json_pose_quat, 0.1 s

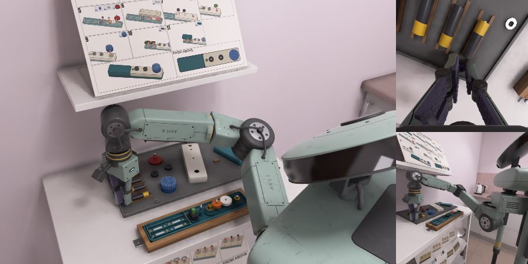R 694 54 890, 0 0 -100, -100 -9 0, 9. Base. Camera 38 475 1611, 56 -62 -55, -73 -68 1
{"arm": {"position": [0.694, 0.054, 0.890], "rotation": [0.003, 0.739, -0.674, 0.001], "gripper": 0.009}, "base": [0.000, 0.000, 0.000]}

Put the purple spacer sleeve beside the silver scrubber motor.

{"arm": {"rotation": [0.002, 0.738, -0.674, 0.001], "gripper": 0.006}}
